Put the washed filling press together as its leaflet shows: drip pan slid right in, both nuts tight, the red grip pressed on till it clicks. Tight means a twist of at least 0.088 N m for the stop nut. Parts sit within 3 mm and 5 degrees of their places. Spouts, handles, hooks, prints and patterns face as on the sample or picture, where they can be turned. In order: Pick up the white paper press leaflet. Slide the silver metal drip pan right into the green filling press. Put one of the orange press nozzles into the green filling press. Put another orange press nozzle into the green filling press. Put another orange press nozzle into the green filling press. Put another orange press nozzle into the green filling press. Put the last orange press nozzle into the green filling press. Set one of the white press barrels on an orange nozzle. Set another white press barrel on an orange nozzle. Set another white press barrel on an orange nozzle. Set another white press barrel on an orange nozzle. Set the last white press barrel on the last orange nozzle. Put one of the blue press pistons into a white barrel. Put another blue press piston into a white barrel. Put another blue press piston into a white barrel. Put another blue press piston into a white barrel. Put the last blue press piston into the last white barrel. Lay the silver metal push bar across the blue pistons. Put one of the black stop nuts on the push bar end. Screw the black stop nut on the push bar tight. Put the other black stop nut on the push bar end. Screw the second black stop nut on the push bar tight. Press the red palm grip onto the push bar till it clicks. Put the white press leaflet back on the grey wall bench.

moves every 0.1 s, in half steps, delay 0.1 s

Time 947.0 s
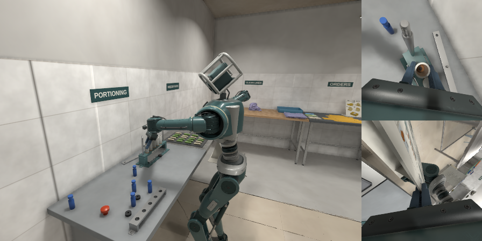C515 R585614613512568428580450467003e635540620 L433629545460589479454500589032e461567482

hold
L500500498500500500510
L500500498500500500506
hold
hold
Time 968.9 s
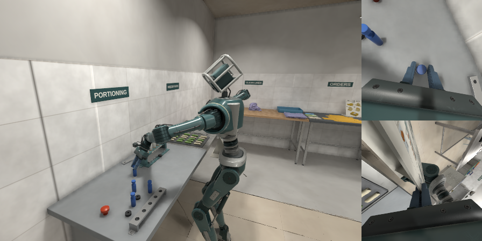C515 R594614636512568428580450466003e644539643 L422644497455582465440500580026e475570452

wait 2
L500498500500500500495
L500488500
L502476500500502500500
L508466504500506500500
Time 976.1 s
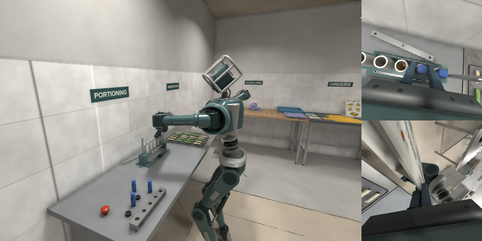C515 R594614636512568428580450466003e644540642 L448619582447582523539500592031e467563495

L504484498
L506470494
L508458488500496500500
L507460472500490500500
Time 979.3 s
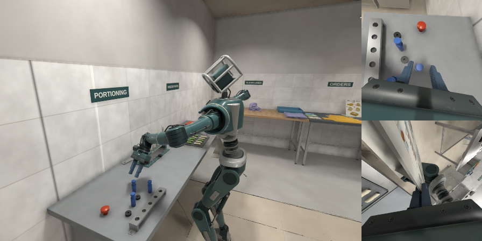C515 R594614636512568428580450466003e644540642 L433633459465582455421501562042e494563426

L498506498
L498518496
L498530492500498500500
L498540492
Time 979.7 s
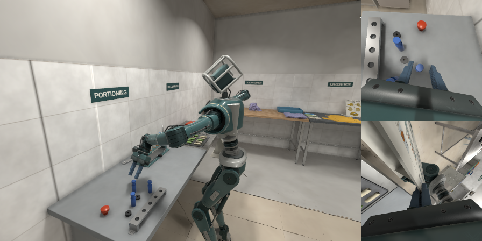C515 R594614636512568428580450466003e644540642 L432636458465582454421501561042e494564427

L496542494
L496536496
L498524496
L500512498
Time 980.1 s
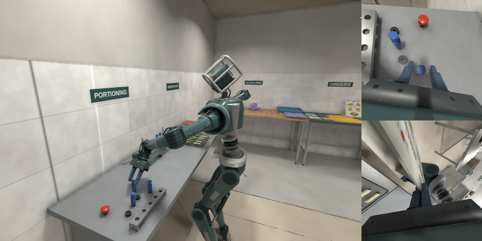C515 R594614636512568428580450466003e644540642 L432643457465582454421501561042e492566428

hold
hold
L500500500500500500475
hold
hold
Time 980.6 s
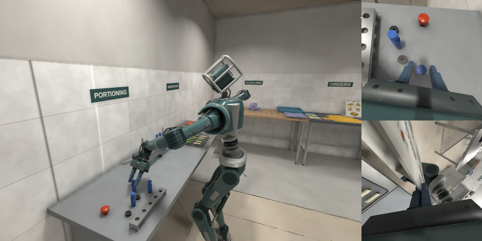C515 R594614636512568428580450466003e644540642 L432644456465582454421500561035e492566428

hold
hold
hold
L500494500500500500495
L500482500
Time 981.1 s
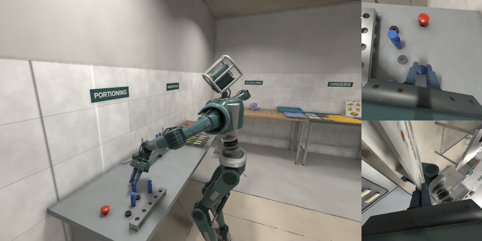C515 R594614636512568428580450466003e644540642 L432644456465582454421500561021e492566428

L502466504500504500500
L506452514500512500500
L511440532500522500500
L515434560500530500500
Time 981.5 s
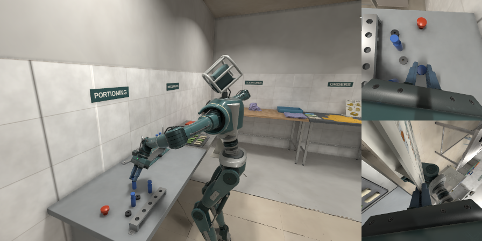C515 R594614636512568428580450466003e644540642 L433636459462582457425500566021e495564425

L514436584500536500500
L512442596500538500500
L510448602500538500500e470486523
L510454604500538500500
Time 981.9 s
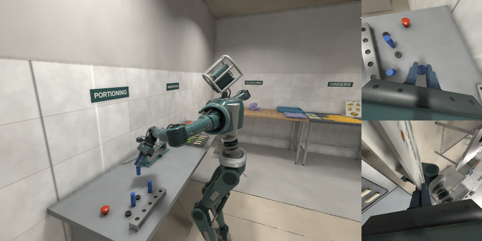C515 R594614636512568428580450466003e644540642 L436622477452582468445500583021e491562428

L510456606500538500500
L510458606500538500500
L508460608502540500500
L506462610502540500500
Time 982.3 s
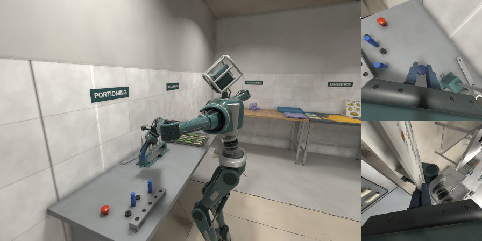C515 R594614636512568428580450466003e644540642 L438613500445582483471501596021e483560437

L506466612500538500500e459484557
L506468612500538500500e461480563
L506470612500538500500
L506472612500538498500
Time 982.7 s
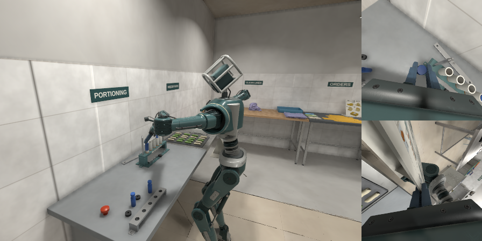C515 R594614636512568428580450466003e644540642 L439606521442582498496500600021e476557448

L506474612500540500500
L504478614502540500500
L506484614502538500500
L506490614502538500500
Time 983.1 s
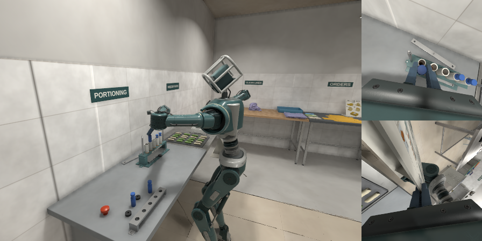C515 R594614636512568428580450466003e644540642 L440601546445582514526501597021e470555463

L506500602500536500500e487498566
L508516578500530500500e493500552
L507528550500520500500e495512532
L506530522502512500500e498520508
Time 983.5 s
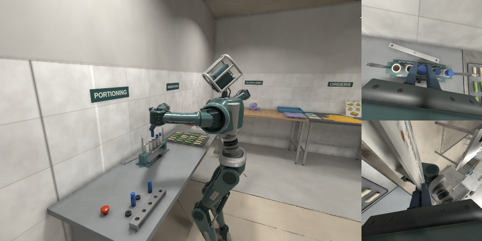C515 R594614636512568428580450466003e644540642 L442602569451582529551501586021e467555478

L502520506e500508502
Le500508496
hold
hold
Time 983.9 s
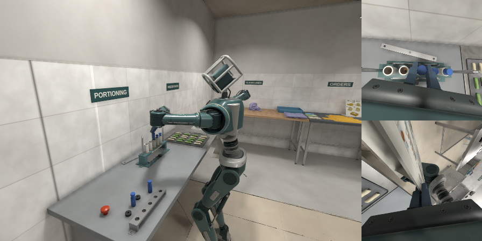C515 R594614636512568428580450466003e644540643 L442605571452582531554500584021e467557478

L500502498
hold
hold
L502504498
L502508498
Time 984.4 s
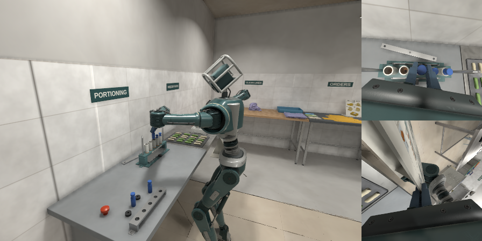C515 R594614636512568428580450466003e644540643 L442605570452582531554500584021e467557478

L502510498
L500510500
L500510500
L500512500
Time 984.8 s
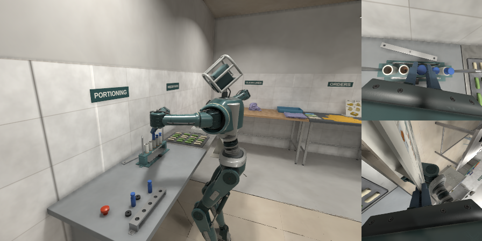C515 R594614636512568428580450466003e644540643 L443607570452582531554500584021e467558478

L500512500
L500512500
L502514498
L502514498
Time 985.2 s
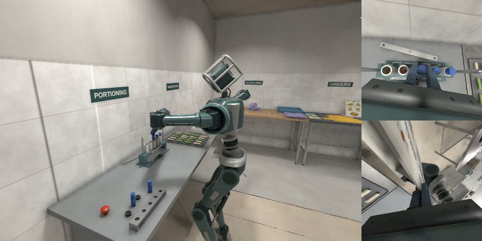C515 R594614636512568428580450466003e644540643 L443609570451582531554500584021e467559478

L502514500
L500514500
L500516500
L500516498
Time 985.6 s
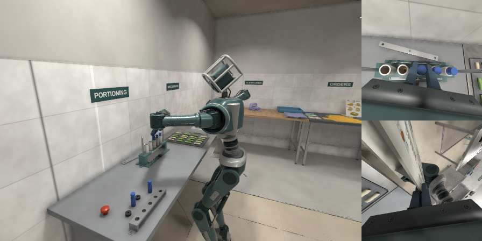C515 R594614636512568428580450466003e644540643 L443612570451582531554500584021e467561478

L502516498
L502516498
L502516500
L500516500
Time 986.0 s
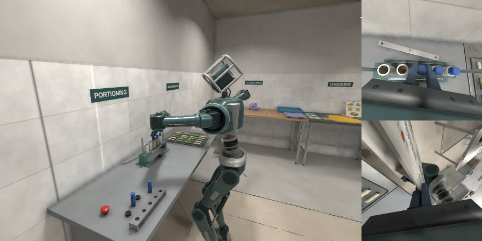C515 R594614636512568428580450466003e644540643 L443614570451582531554500584021e467562478

L500516500
L502514498
L502514498
L502516498
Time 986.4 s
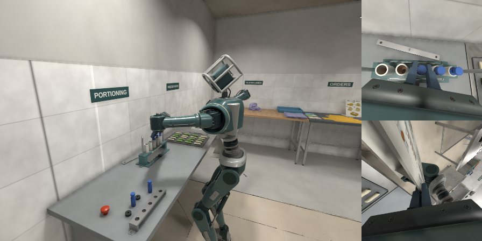C515 R594614636512568428580450466003e644540643 L443616570451582531554500584021e467563478

L500516500
L500516500
L502516498
L502516498
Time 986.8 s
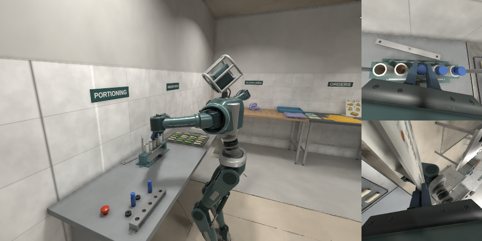C515 R594614636512568428580450466003e644540643 L443619570451582531554500584021e467564478

L502516498
L500520498
L498502500500500500500
L500502500498500498500
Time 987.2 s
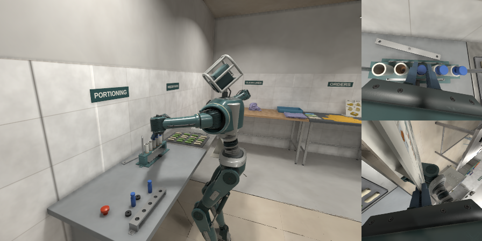C515 R594614636512568428580450466003e644540643 L443619570451581532554500584021e467564478

hold
hold
hold
hold
L500502498500500498510
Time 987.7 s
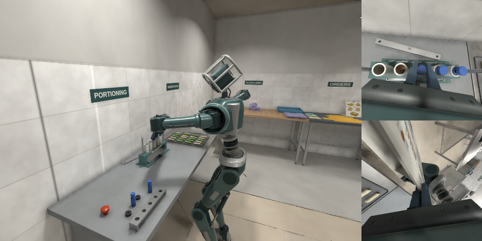C515 R594614636512568428580450466003e644540643 L443619570451581531554500584021e467564479

hold
L500500500
hold
hold
L502490498
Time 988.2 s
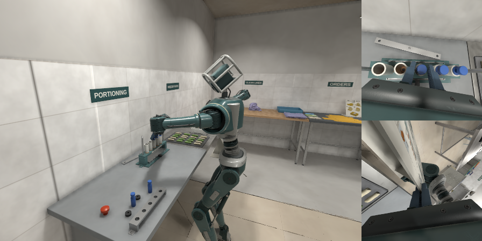C515 R594614636512568428580450466003e644540643 L443619570452582531554500584031e467564478

L504478496
L506466492498498500500
L508458484498494500500
L505464462500486500500
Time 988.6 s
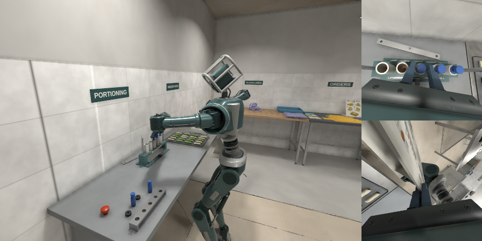C515 R594614636512568428580450466003e644540643 L444614569452582530553500585031e467561477

L497474438500476500511
L492488418500468500500
L488498408500466500500
L490506402500464500500
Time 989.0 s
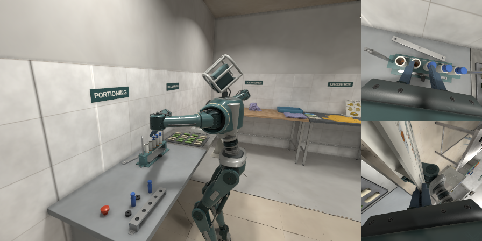C515 R594614636512568428580450466003e644540643 L443609554447582521536500593042e469560466

L492508400498464500500
L496512400498464500500
L498514402500464500500
L500514402500464500500e525498447
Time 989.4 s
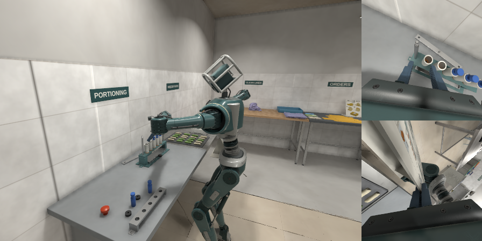C515 R594614636512568428580450466003e644540643 L442611533443582506510500599042e473561453

L502514402498464500500
L506516402498464500500
L508518402500464500500
L510520402500462500500
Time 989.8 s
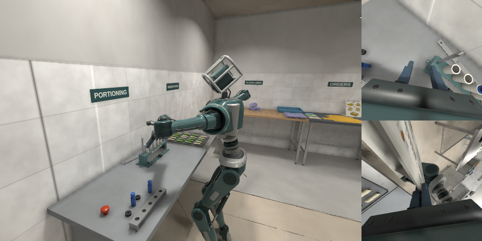C515 R594614636512568428580450466003e644540642 L442614514443582492486500599042e478561444

L512520402498462500500
L516520404498464498500
L520520404500464498500
L520522406500464500500
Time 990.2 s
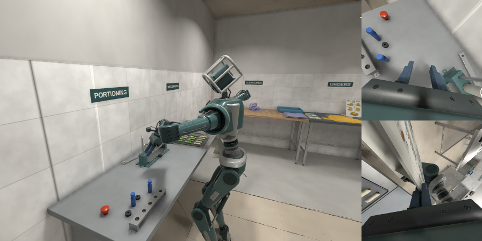C515 R594614636512568428580450466003e644540642 L445618493448582476460501591042e487562433

L522526406498464500500
L526528409498464500500
L530528411500464500500
L528530423500468500500
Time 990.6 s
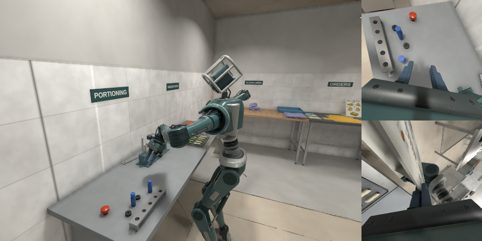C515 R594614636512568428580450466003e644540642 L451624470458582462434501575042e500563421

L525532437500472500500
L517530458500480500500
L508524478500490500500
L502516492
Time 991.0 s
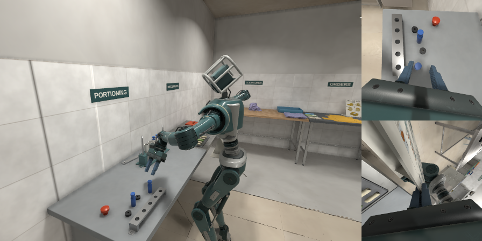C515 R594614636512568428580450466003e644540642 L455631458465582455421501562042e505563419

hold
hold
hold
hold
L498512498
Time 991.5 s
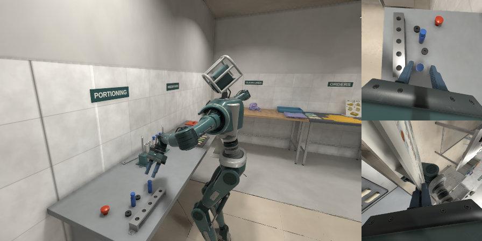C515 R594614636512568428580450466003e644540642 L456632458465582455421501562042e505563419

L496526494
L496540492500500502500e490500506
L496544492
L496538494
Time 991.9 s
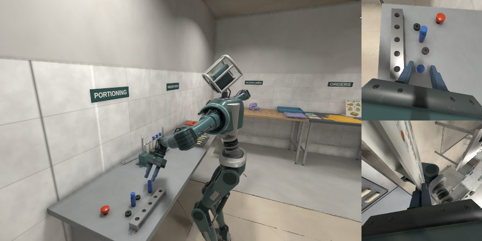C515 R594614636512568428580450466003e644539643 L455640457464582454421500561042e503563420

L498530496
L498516498
hold
hold
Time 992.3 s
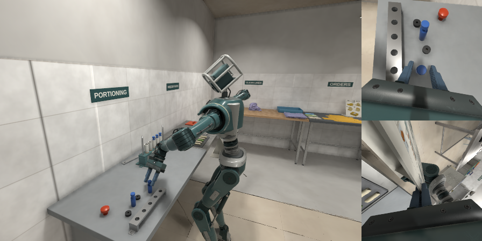C515 R594614636512568428580450466003e644540643 L454644456464582454421500561042e502564421

L500500500500500500475
hold
hold
hold
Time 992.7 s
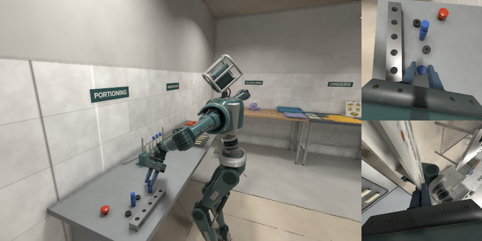C515 R594614636512568428580450466003e644540643 L454644456464582454421500561022e502564421

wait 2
L500498500500500500495
L500488500
L500474502
L498462514500508500500
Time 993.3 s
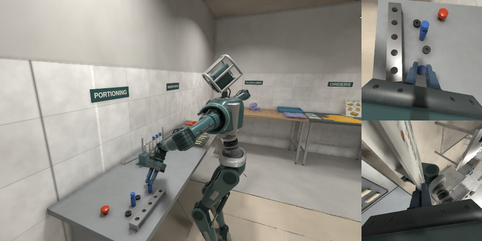C515 R594614636512568428580450466003e644540643 L454642456465582455421500562021e503564420

L491452530500516500500
L487446558500526500500
L482442582500534500500
L480446596500536500500
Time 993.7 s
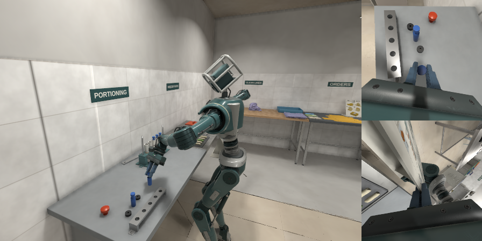C515 R594614636512568428580450466003e644540643 L452631465458582460431500573021e500563421

L482450602500538498500
L482454604500538500500e447494541
L482456604500538500500
L482458606500538500500
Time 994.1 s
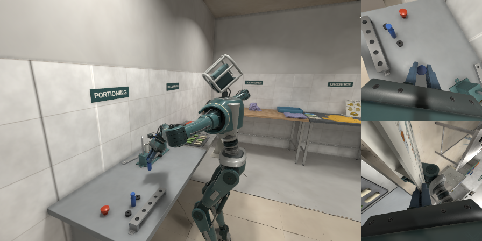C515 R594614636512568428580450466003e644540643 L449622484450582472451500587021e492563428

L482458606500538500500
L482460608500538500500
L484462608502538500500
L484464608502538500500
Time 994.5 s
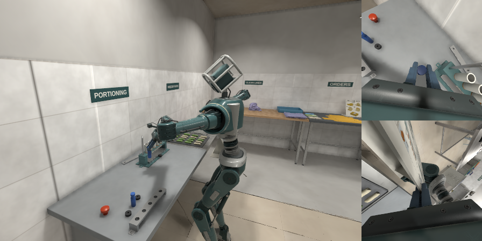C515 R594614636512568428580450466003e644540643 L445612510444582488481501598021e479560443

L484466608500538500500e463482563
L484470610500538500500e467480567
Re496496502 L484472612502538500500e471484565
L486476610502538500500e477488564
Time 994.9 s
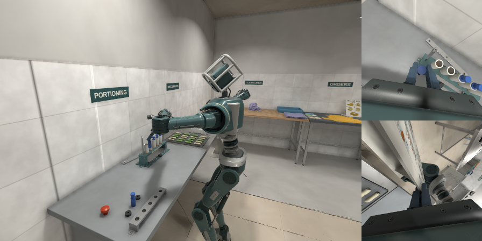C515 R594614636512568428580450466003e643539643 L441605531443582503506501600021e473557454

L486480606500538500500
L488492590500532500500
L491506568502524500500
L493520536502514500500
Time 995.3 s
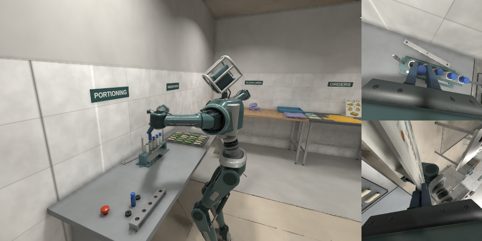C515 R594614636512568428580450466003e644540642 L438602555447582519534501594021e468556470

L496522512
L498514502500502502500
hold
hold
